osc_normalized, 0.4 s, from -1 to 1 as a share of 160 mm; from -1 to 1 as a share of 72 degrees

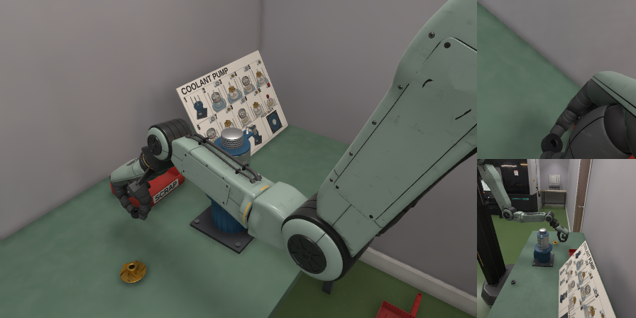R 659 2 90, -1 0 -100, 99 12 -1, 9, tips 20 37 148, 21 76 150, 8 54 76, -13 52 68. Camera 85 327 678, 51 -63 -58, -77 -63 1

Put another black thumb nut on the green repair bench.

[0.007, 0.009, -0.350, 0.002, 0.001, -0.038, 1.00, 0.000, 0.000, 0.000, 0.000, 0.000, 0.000, 0.000, 0.000, 0.000, 0.000, 0.000, 0.000]
